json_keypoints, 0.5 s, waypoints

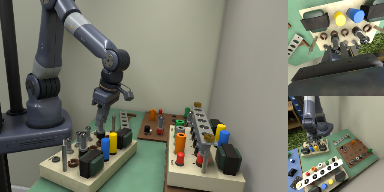R 227 -312 945, -16 16 -97, -70 -72 0, 27. Base. Camera 33 -991 1255, 44 85 -29, 89 -44 7
{"arm": {"points": [246.6, -330.7, 1061.5, 243.7, -294.8, 944.6, 210.8, -328.7, 944.5]}, "base": [0.0, 0.0, 0.000]}

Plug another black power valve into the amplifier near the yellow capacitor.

{"arm": {"points": [249.3, -328.0, 1044.6, 236.7, -303.1, 927.4, 221.8, -318.5, 927.7]}, "base": [0.2, 0.2, 0.000]}
